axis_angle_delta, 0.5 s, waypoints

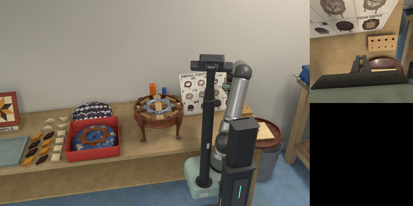R 535 -221 151, 0 0 -100, -2 -100 0, 8. Base. Camera -1092 526 1224, 84 -11 -53, -16 -99 -5

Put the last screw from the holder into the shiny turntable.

position: 1.0 12.3 3.5; rotation: 0.99 0.11 0.02 0.2; gripper: 0.0
base: 0.0 0.0 0.0
